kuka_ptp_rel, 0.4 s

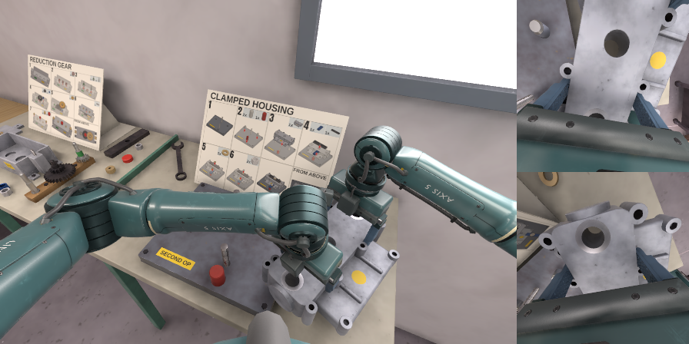R joints 55 38 -58 98 -112 100 97, 460 -178 975, -5 5 -100, -72 -69 0, 96. L joints 66 8 -86 105 -124 88 52, 364 -84 974, 18 -17 -97, -68 -73 0, 96. Torso joints 499. Base. Head 2 41. Camera 117 1 1434, 75 2 -66, 3 -100 0

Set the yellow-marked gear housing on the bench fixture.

R: PTP_REL {A1 4.37, A2 0.87, A3 -2.52, A4 3.46, A5 3.83, A6 -0.96, A7 19.19}
R: GRIP(85.9)
L: PTP_REL {A1 3.57, A2 7.48, A3 3.01, A4 2.20, A5 9.06, A6 -3.35, A7 -19.81}
L: GRIP(86.1)
